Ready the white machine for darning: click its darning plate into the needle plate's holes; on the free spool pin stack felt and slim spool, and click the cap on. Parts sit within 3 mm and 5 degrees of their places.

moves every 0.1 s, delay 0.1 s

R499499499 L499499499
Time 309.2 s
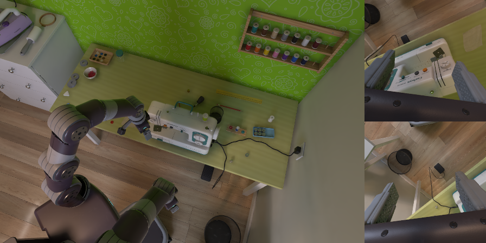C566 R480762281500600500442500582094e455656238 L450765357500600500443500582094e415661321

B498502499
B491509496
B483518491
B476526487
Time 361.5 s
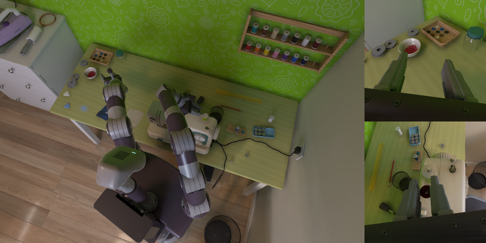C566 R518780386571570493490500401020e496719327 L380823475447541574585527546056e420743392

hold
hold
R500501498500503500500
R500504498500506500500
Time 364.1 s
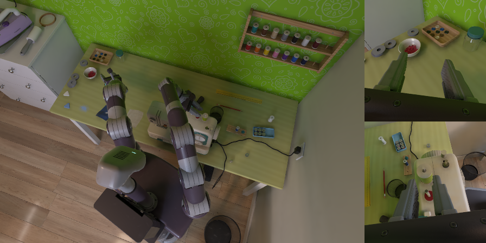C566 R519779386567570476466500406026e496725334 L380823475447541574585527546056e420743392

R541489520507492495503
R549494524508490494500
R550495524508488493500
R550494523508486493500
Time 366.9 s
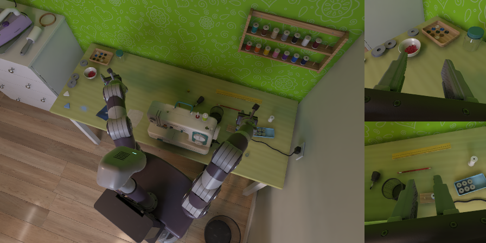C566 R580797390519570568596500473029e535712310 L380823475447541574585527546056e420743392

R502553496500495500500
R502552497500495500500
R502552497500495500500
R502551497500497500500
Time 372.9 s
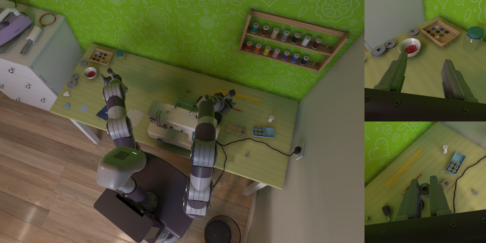C566 R557774396564568536550499413018e513708312 L380823475447541574585527546056e420743392

R453485489499518501500
R453490490499518501500
R453497489500519501500
R452502489500519501500
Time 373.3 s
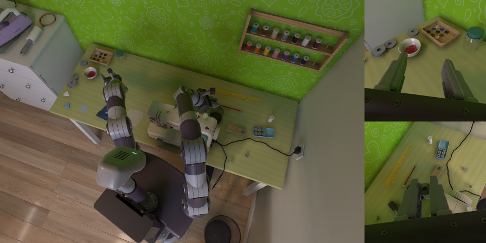C566 R535767392570569517525499403018e504710316 L380823475447541574585527546056e420743392

R453504490500518501500
R457505490500516501500
R467505492500513501500
R478504494500509501500
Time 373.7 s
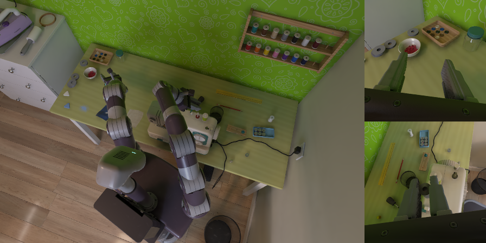C566 R515768388571570499498500400018e494716324 L380823475447541574585527546056e420743392

R490502496
hold
R500500498500501500500
hold
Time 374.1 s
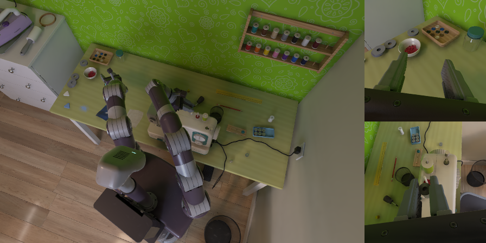C566 R508769387571571493490500400018e491719327 L380823475447541574585527546056e420743392

R500499499
R502499499
R509501499
R516503499
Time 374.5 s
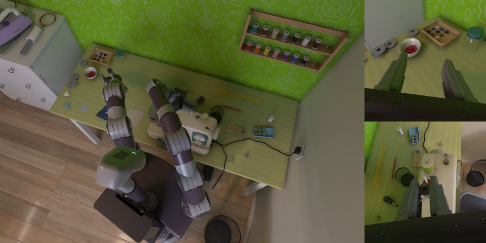C566 R509769387571570493489500401018e491719327 L380823475447541574585527546056e420743392

R520505498500500499500
R520505498
R513505499
R506505499
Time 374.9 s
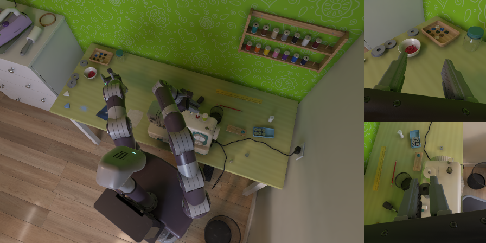C566 R517772387571570492489500401018e495718326 L380823475447541574585527546056e420743392

R502505498
R500504498
R500503498
hold
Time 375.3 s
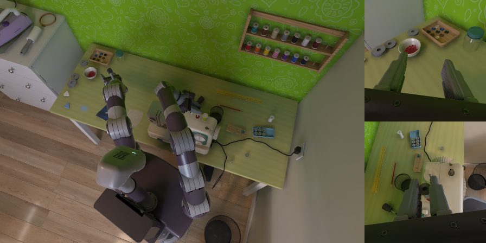C566 R518774387571570492489500401018e495718327 L380823475447541574585527546056e420743392

hold
hold
R500507499
R500516499
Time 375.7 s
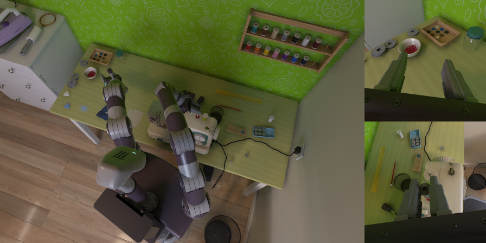C566 R518775387571570493489500401018e495718327 L380823475447541574585527546056e420743392

R500521499
R500520499
R500515499
R500509499
